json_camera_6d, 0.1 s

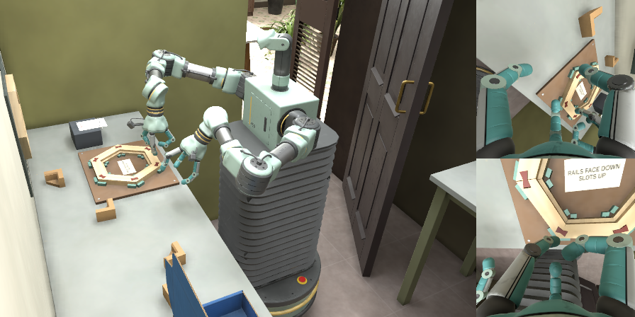R -314 -25 1686, -7 91 40, 14 -38 91, 9, tips 0 0 147, 16 9 108, -17 10 108. L -219 43 1546, -62 72 33, -68 -28 -68, 83, tips 0 49 146, 43 -25 146, -43 -25 147. Base. Camera 1013, 5 -84 -55
{"right": {"position": [-0.314, -0.025, 1.686], "rotation": [-0.987, -0.125, 0.102, 0.143, -0.384, 0.912], "gripper": 0.009, "thumb": [0.000, 0.000, 0.147], "index": [0.016, 0.009, 0.108], "middle": [-0.017, 0.010, 0.108]}, "left": {"position": [-0.219, 0.043, 1.546], "rotation": [0.396, 0.642, -0.656, -0.680, -0.276, -0.680], "gripper": 0.083, "thumb": [0.000, 0.049, 0.146], "index": [0.043, -0.025, 0.146], "middle": [-0.043, -0.025, 0.147]}, "base": [0.000, 0.000, 0.000]}

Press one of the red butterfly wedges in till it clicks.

{"right": {"position": [-0.312, -0.018, 1.698], "rotation": [-0.972, -0.171, 0.164, 0.212, -0.320, 0.923], "gripper": 0.009, "thumb": [0.000, 0.000, 0.146], "index": [0.016, 0.009, 0.108], "middle": [-0.016, 0.010, 0.109]}, "left": {"position": [-0.219, 0.043, 1.546], "rotation": [0.396, 0.641, -0.657, -0.679, -0.277, -0.680], "gripper": 0.082, "thumb": [0.000, 0.050, 0.146], "index": [0.043, -0.025, 0.147], "middle": [-0.043, -0.025, 0.147]}, "base": [0.000, 0.000, 0.000]}
